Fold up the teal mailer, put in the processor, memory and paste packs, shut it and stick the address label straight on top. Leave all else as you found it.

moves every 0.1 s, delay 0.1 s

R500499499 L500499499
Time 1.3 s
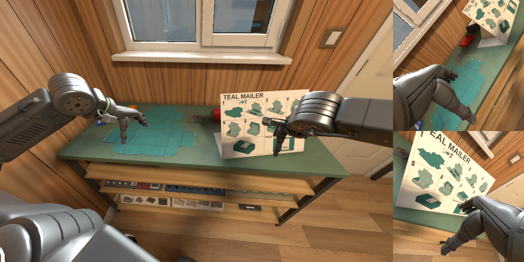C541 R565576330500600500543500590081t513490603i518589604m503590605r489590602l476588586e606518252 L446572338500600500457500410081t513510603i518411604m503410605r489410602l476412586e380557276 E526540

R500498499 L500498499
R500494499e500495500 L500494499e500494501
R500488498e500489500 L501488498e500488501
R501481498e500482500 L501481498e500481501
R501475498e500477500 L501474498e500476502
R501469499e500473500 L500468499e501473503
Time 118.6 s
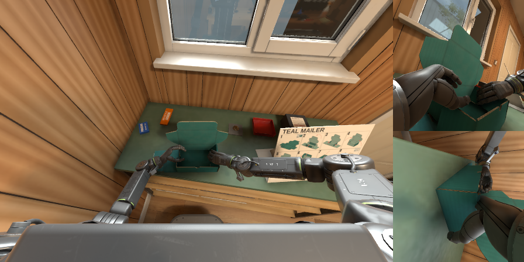C554 R527668335500571570400500499051t512513604i518580605m504573605r489567602l477569592e602586283 L482656330596526498484550415032t517480604i518436605m503436605r490434602l481431591e434621251 E500554

hold
Ri500497501m500496500
hold
Ri499497500
hold
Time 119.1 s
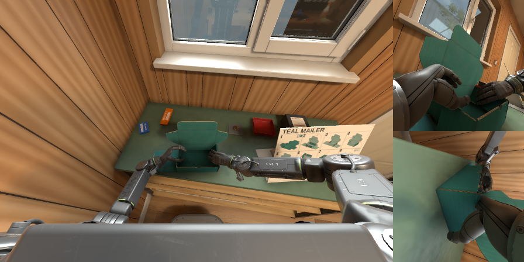C554 R527668335499571570400500499048t512513604i518577605m504571605r489566602l477567592e602586283 L482656330596526498484550415032t517480604i518436605m503436605r490434602l481431591e434621251 E500554

hold
Ri500498500m499498500
R502508501
R502506501
R502503501m500498500
R501499501
R501495501
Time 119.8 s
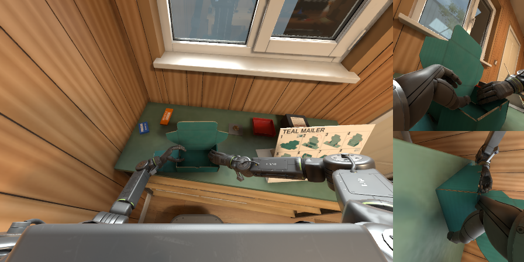C554 R528667334500571570400500500048t512513604i517576605m503571605r489566602l477567592e602586283 L482656330596526498484550415032t518480604i518436605m503436605r490434602l481431591e434621251 E500554

R499492500504499501500m501498500
R498485498500499501500
R498474496494499501500 L500506499
R498466494487500501500m500499500
R499464494482503502500m500501500
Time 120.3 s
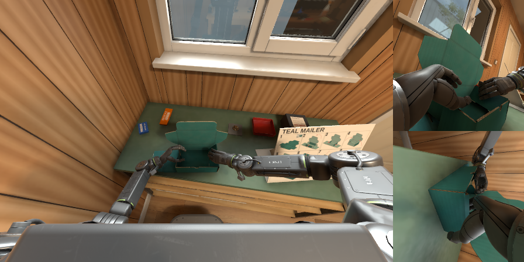C554 R526662333499572569400499499047t512513604i517575605m504569606r489566602l477567592e603582283 L482656330596527498484550415033t518481605i518436605m503436605r490434602l481431591e433621250 E500554

R500468495480507503500m500500499
R502475497479510505500m500499500
R502481498479513506500i500499500m500497500
R502484499479514506500i500498500m500496500
R502485500480514506500i500497500e497473512
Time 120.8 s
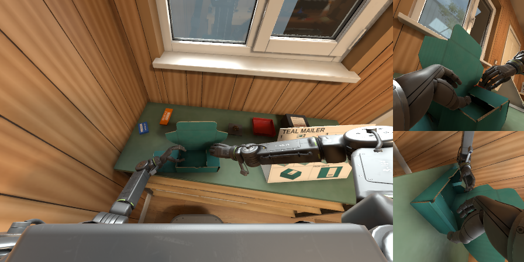C554 R527651331500589545401494513044t512513604i517573605m504567605r489565602l477567592e604565291 L482656330596527498484550415033t518481605i518436605m503436605r490434602l481431591e433621250 E500554

R502486500480514507500i500496500e497472511
R502486501481515507500i500495500e496475510
R502486501481515506500i500495500e496475509
R502486501481515506500i500496500e495475509
R503487500480515506500
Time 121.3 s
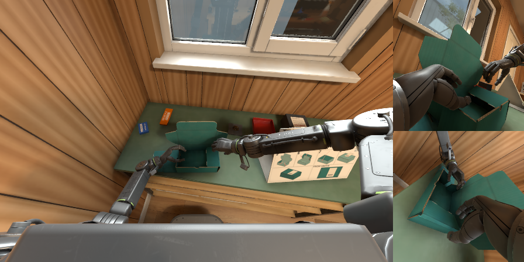C554 R528646330499597523406491532040t512513604i517567605m504565605r489565602l477567592e603557295 L482657330596527498484550415033t518481605i518436605m503436605r490434602l481431591e433621250 E500554

R503489500482513506500
R502492501488509504500
hold
hold
hold
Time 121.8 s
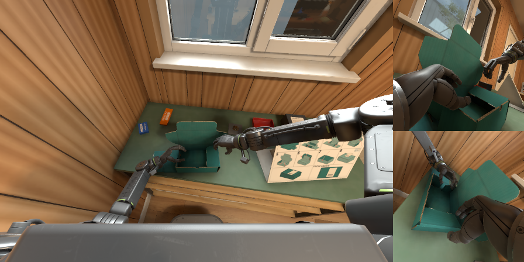C554 R529642329495600505412493546040t512513604i517566605m504565605r489565602l477567592e602549297 L482657330596527498484550415033t518481605i518436605m503436605r490434602l481431591e433621250 E500554

hold
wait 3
R499501499
hold
hold
hold
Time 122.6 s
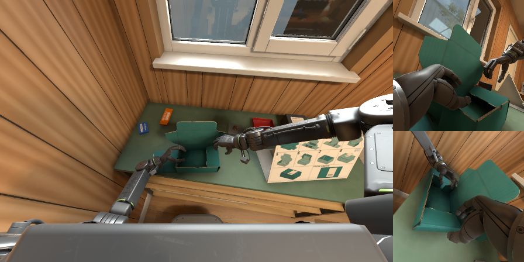C554 R529642329495600505412493546040t512513604i517566605m504565605r489565602l477567592e602549297 L482657330596527498484550415033t518481605i518436605m503436605r490434602l481431591e433621250 E500554

R497505501506495498500
R494509503511489496500
R492512504516485494500
R490513505518484493500
R491514505519484493500
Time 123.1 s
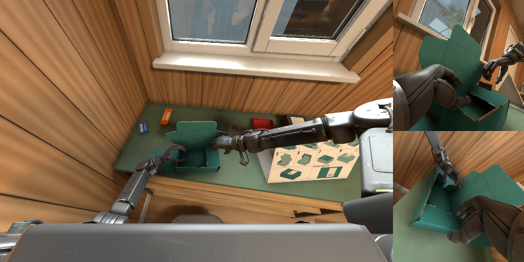C554 R528645330498599516407492535040t512513604i517566605m504565605r489565602l477567592e601552297 L482657330596527498484550415033t518481605i518436605m503436605r490434602l481431591e433621250 E500554

R491515505519483493500
R493516504519483493500
R494517503519483493500
R495518502519483493500
R496519502518485493500
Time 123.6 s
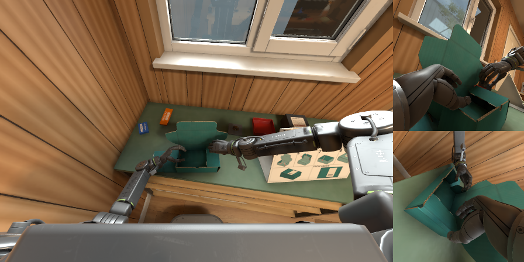C554 R525651333500591541401495511040t512513604i517566605m504565605r489565602l477567592e600561296 L482657330596527498484550415033t518481605i518436605m503436605r490434602l481431591e433621250 E500554

R496519501515489495500
R496519501513494497500
R496517501509497498500
R496516500506499499500
R495514500
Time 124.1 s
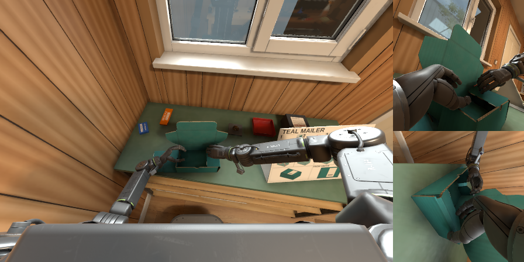C554 R523659334500582557400500499040t512513604i517565605m504565605r489565602l477567592e599572293 L482657330596527498484550415033t518481605i518436605m503436605r490434602l481431591e433620250 E500554

R495514499
R495512500501500500500
R496511500i501499500
Rt501502500
Rr500498500
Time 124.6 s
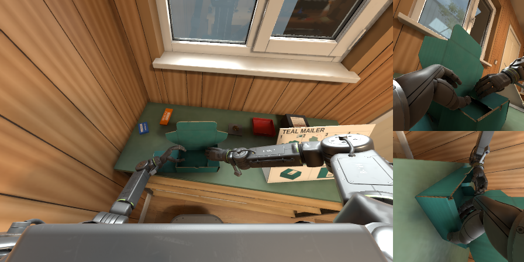C554 R522663334499581559400500499041t512512604i517566605m504565605r489565602l477567592e598577292 L482657330596527498484550415033t518481605i518436605m503436605r490434602l481431591e433621250 E500554

Rt501507500i500497500m500499500r500495500l500495500
R499502500t501511499i500495500m500497500
Rt501512498
Rt501509499r500498500l500497500
Rt502506500r500498500
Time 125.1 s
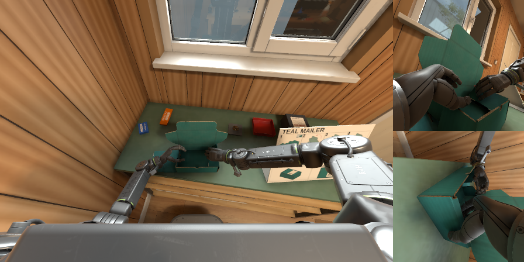C554 R522663334500581559400500499035t512515604i518563605m504563605r490560602l477562592e597578291 L481657330596527498484550415033t518481605i518436605m503436605r490434602l481431591e433621250 E500554

Rt502507499m500499500
R502501500502501499500t503518496i500492498m500496499
R506503500504502497500t504530490i499486496m500493498
R508505500506503496500t505534488i499484496m500493498
R508506499507504495500t505529488i500487496m500493498r500499500
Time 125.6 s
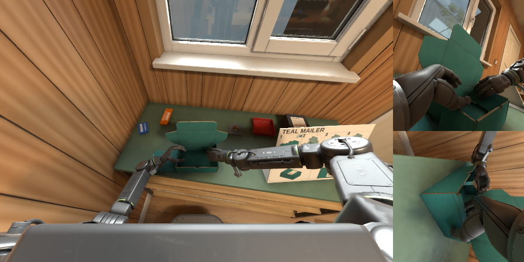C554 R524664334503579562400503501014t512527602i517552603m504556603r490559602l477560592e598579290 L481657330596527498484550415033t518481605i518436605m503436605r490434602l481431591e432621250 E500554

R505506499508504495500t505525490i500488497m500493499r500494500l500494500e500508495
R503506498507504495500i500486496m500493499r500493500l500493500e498508496
R503506498507503497500t506520491i500484494m500494499r500494500l500493499e499509495
R503507499506502498500t507521490i500482493m500492498r500495500l500495499e500510493
R503507499505500500500r500496500e501510492
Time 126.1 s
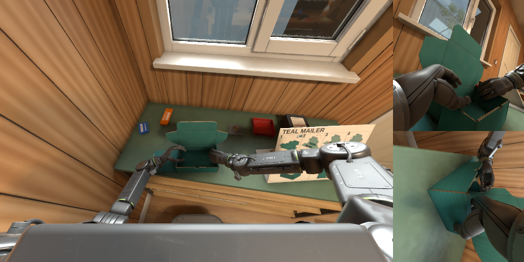C554 R526665334509572569400507506005t510533601i519550604m503551603r489552602l476552591e599581288 L482657330596527498484550415033t518481605i518436605m503436605r490434602l481431591e433621250 E500554

R504506499504499501500t507522489i497483493m500492497r500495498l500498500
R504506499502498502500t508522489r501495498
R504505500501497502500
R504504501500496503500
R504503501500496504500
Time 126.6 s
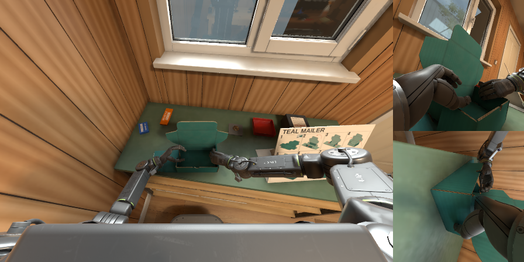C554 R526665334505569572400504503004t509534601i514550603m503550604r490550602l476550592e600583286 L482657330596527498484550415033t518481605i518436605m503436605r490434602l481431591e433621250 E500554

R504503501500496504500
R504503501500496504500t510522490i502484494m501492496l501498500
R504502501500496504500
R504502500500497504500
hold
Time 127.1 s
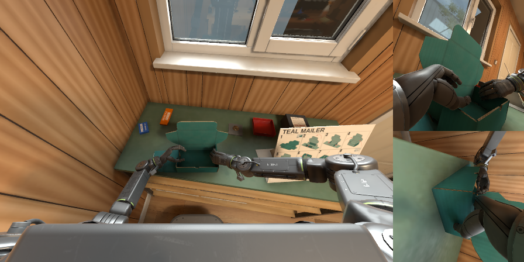C554 R526665334496569572400498497003t510534602i514550604m503551604r490551602l476551592e603586281 L482657330596527498484550415033t518481605i518436605m503436605r490434602l481431591e433621250 E500554

R503503501500499501500t510521489m501491495r500495498l499498499
hold
hold
hold
R502503501500502499500t510520490i503483493m501490495
R501504501500504497500
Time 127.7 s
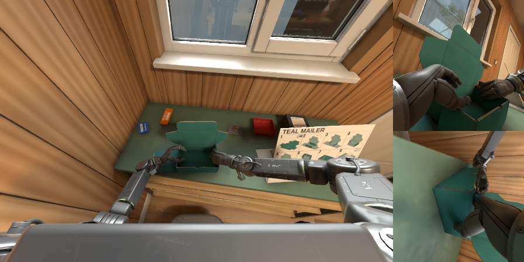C554 R527665334495569572400498495003t510535602i514550604m503551604r489551602l475551592e603586280 L482657330596527498484550415033t518481605i518436605m503436605r490434602l481431591e433621250 E500554

R501506500499506496500
R501507500499506495500
R501509500499506495500
R502510500499505495500
R502511500499505495500t505524487i498486494m500494498l502499500
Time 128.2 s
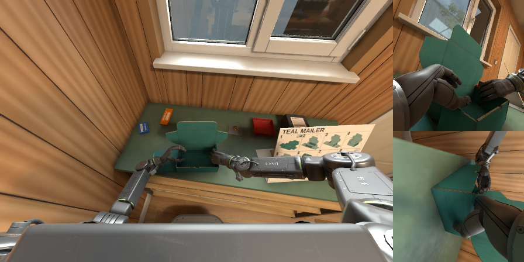C554 R526665335503569572400503502003t511533602i519549604m504550603r490550602l475550591e600584285 L482657330596527498484550415033t518481604i518436605m503436605r490434602l481431591e433621251 E500554

R503512500499504495500
R503512500
hold
hold
R503510501
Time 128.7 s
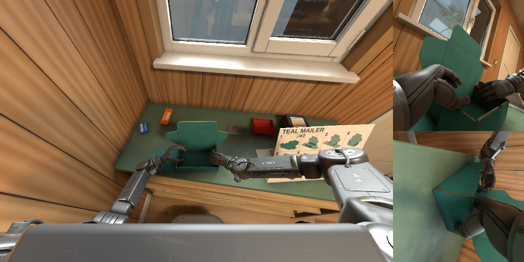C554 R526666334509568573400507506004t508534602i518550604m504550604r489550602l477550591e599584287 L482657330596527498484550415032t518481604i518436605m503436605r490434602l481431591e433621251 E500554

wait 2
R503510502500499501500t508518492i499489496m500496499r501497499
R503510501500498502500t507514494i499492497m500497499r500498499
R503510501501497503500t507511496i500494498m500498500
R503509501502496503500t507508497i500495498r500499500
R503508501502496503500t506507498i500496499m500499500
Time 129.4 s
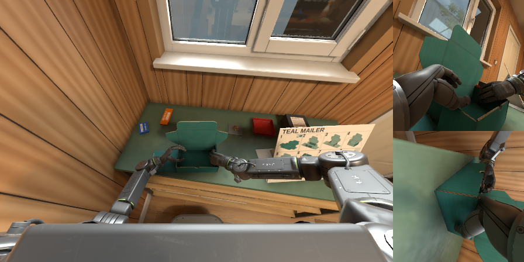C554 R526667334506568573400505504005t507533602i517550604m504550604r489550602l477550591e599586285 L482657330596527498484550415032t518481604i518436605m503436605r490434602l481431591e433621251 E500554

R504509501503497502500t505506498i500497499
Rt505506499
R504508501503498501500t505506499i500498500
Rt504507499i500497500m500499500
hold
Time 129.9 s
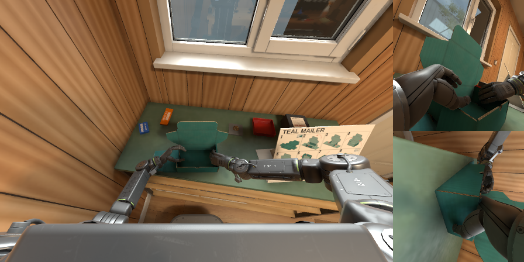C554 R527668334503568573400503502006t510531603i517549604m504550604r489550602l477549591e601587284 L482657330596526498484550415032t518480604i518436605m503436605r490434602l481431591e434621251 E500554

Rt503508498i500496499m500498500
hold
hold
R504508501
R504509502
R503510502i500496499
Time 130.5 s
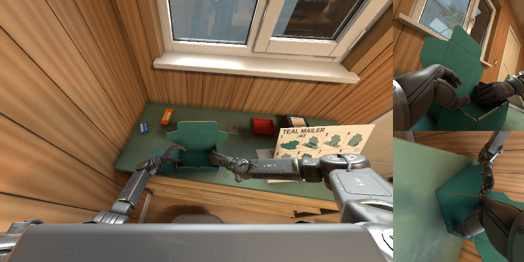C554 R527668334503568573400503502006t510531603i517549605m504549605r489550602l477549591e601586284 L482657330596526498484550415032t518480604i518436605m503436605r490434602l481431591e434621251 E500554

hold
R503511501
Rl500501500
hold
hold
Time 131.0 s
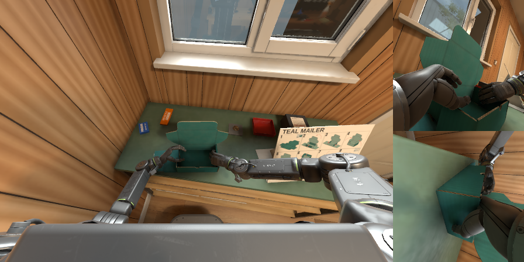C554 R526668334503567574400504500006t511530604i517548605m504549604r489549602l477550591e600587284 L482657330596526498484550415032t518480604i518436605m503436605r490434602l481431591e434621251 E500554

Rm500499500
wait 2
L502506500497500498500
L502505500496500498500
L502504500495500498500
L502504500494499498500
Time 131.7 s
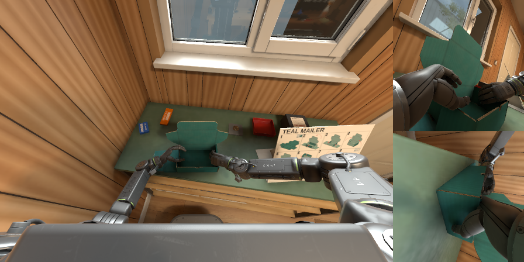C554 R526668334503567574400505500006t511530604i517548605m504548605r489549602l477550591e600586284 L482656330597526497484549414032t516481604i518436605m503436605r490434602l481431591e434621251 E500554

L502503500493499498500
R504511501 L502503500493500499500
hold
L502504501496500499500
hold
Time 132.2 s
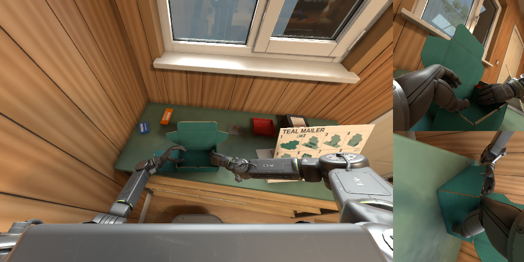C554 R526668334503567574400504500006t511530604i517548605m504548605r489549602l477550591e600586284 L482656330597525496485544412037t513485605i518436605m503436605r490433602l481430591e433621250 E500554

hold
R504514501t503510497i500496499m500499499 L502504501t500501500i500499500m500499500l497503501
R504517501r500499500 Ll496503501
hold
Ll495504501
R502502502499501501500 L502501503500500500500l494505502
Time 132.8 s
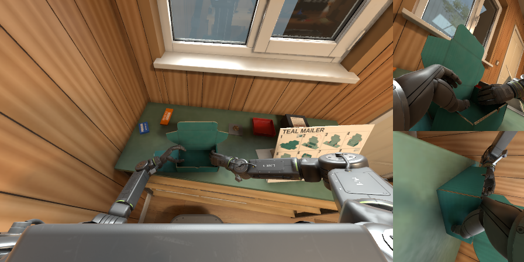C554 R526668335502565576400506497007t512528604i517547605m504548604r489549602l477550591e600587285 L482656330597524496485544411038t513486605i518435605m503435605r490433602l481430591e433621250 E500554

Rt502512496
Rr500499500 Ll493505502
Ll493505501
L501503499498500500500
Rm500498500 L500503499l493504500
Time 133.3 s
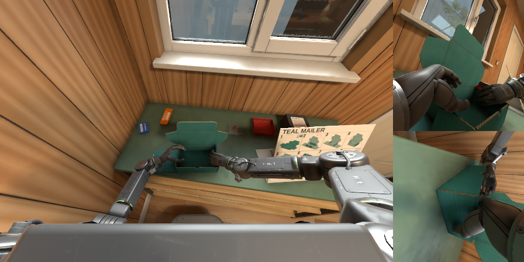C554 R526667334504568573400505500006t511530604i517548605m504549604r489548602l477550591e599585285 L482655330597525497485546412039t513486605i518435605m503435605r490434602l479433592e432621249 E500554

Rt502510497 L500504499499500500500l492503500
L501506499501500500500l492503500
Rt501510497 L501507498502500500500l491503500
L501507497502500500500
L501506495502500500500t499501500l491503501
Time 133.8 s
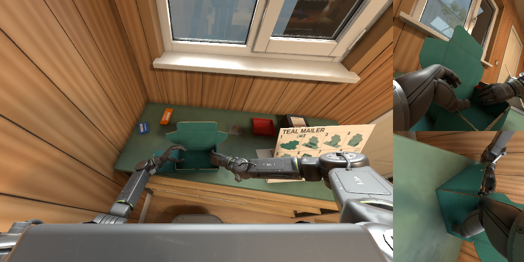C554 R526667334503567574400505499006t512530604i518548605m504548605r489548602l477550591e600586284 L482655330597526498485548414038t514485605i518435605m503435605r490434602l478433591e433621249 E500554

L501506494l493503501
Rr500499500 L501506494t498504500l495503501
L501506494t498506500l493503500
Lt497507500l495503500
Lt497508500
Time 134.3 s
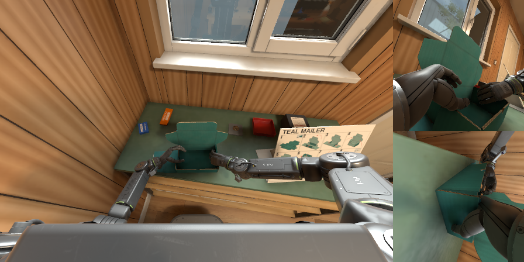C554 R526667334503568574400505499006t512530604i518548605m504548605r489548602l477550591e600586284 L482655328596527498484550415035t513482605i518435605m503435605r490434602l476433592e433621248 E500554

hold
Rt501510497i500497499r500499499 Lt498509499l495503501
Lt498509499
Rr500499500 Lt497509499
Ll495503500
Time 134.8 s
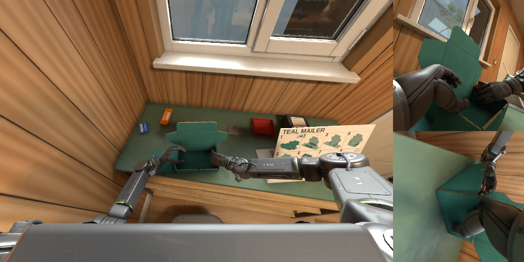C554 R526667334503567574400505499006t511530604i518548605m504548605r489548602l477550591e600586284 L482655328596527497483550415038t513485604i518435605m503435605r490434602l476434592e432621247 E500554

R501502501502499500500t500510497
hold
Rr500498499
Rm500498499 L502507498l495502500
hold
L502508499t497507499l496502500
L502508499t496507499
Ll497501500
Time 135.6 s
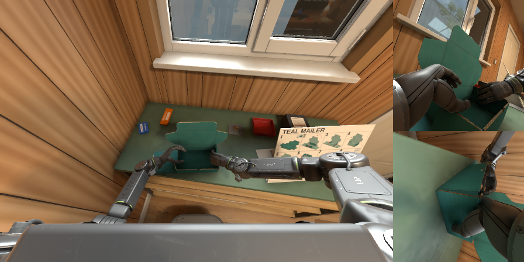C554 R526667334503567574400505499006t511530604i518548605m504548605r489547602l477550591e600586284 L482655329596528497483549415040t514487604i518435605m503435605r490434602l477435592e432621248 E500554

hold
Lt494506500
hold
Ll495500501
Lt493505499
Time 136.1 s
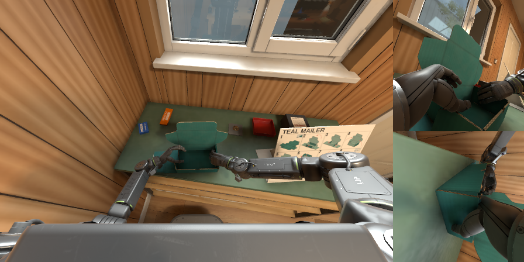C554 R526667334503567574400505499006t511530604i518548605m504548605r489547602l477550591e600586284 L482656329596528497483549414041t514488605i518435605m503435605r490434602l479434592e432621248 E500554

R500503502503499502500
R501504503504498504500 Lt493504499l496501500
R503506503506497505500r501499500
R504508503506498504500
R504509503506498503500t502511496i500497498m500499499
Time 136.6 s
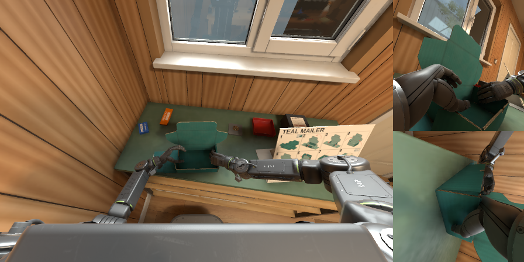C554 R526668335500566575400502498006t511529604i518547605m504548604r490547602l477550591e601588282 L482656329596528497483549414039t513487605i518435605m503435605r490434602l478433592e433621249 E500554

R504510503
R505511502 Ll496501500
R505513502r500499500 Lt494505498
hold
R505514501498504506500
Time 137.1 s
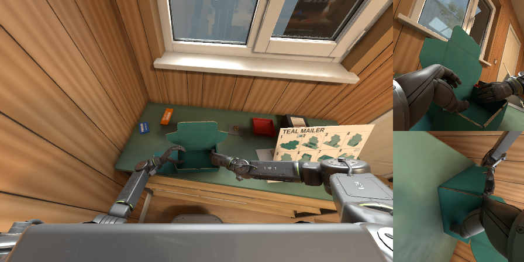C554 R526667336498560580400506493006t515528604i518546603m504547603r490546602l477550591e601589282 L482656329596528497483549414039t511486604i518435605m503435605r490434602l478433592e434621250 E500554

Rr500499499 Lt496505499
R502502503499500500500 L502501503500500500500l496500501
R502502503499500501500 Lt497506500
Lt498504500
Rr500501500 L501501502t500502500l496500500
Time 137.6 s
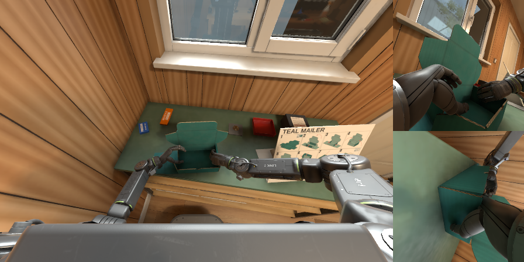C554 R526667335500564577400508494005t513529604i518548604m504548604r490546601l477550591e600587283 L482656329596529497483549415044t508491604i518435605m503435605r490434602l479432592e432621248 E500554

Lt503498501
Rt501510497m500499500 L500501500499500499500t504496501l496500500
Rt501507498i500498500 Lt503496501l496500500
Rt500502499i500499500m500499500 Lt502497500l496500500
Rt499500500i500501500m500501500r500501500l500501500
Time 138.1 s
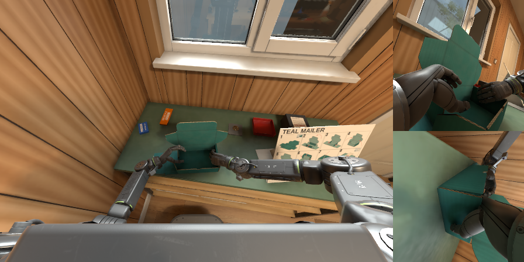C554 R526667335499563578400507494006t514529604i518547604m504547604r490547601l477550591e600588281 L482656329596528497483549415040t512488605i518435605m503435605r490434602l478433592e432621248 E500554

Rt499499500i500502500m500502500r500502500l500502500
Rt499499500i500503500m500503500r500503500l500503500
Rt499499500i500503500m500503500r500503500l500503500
Rt499495499i500507500m500508500r500509500l500508500
Rt499487500i500513501m500513501r500511501l499513500
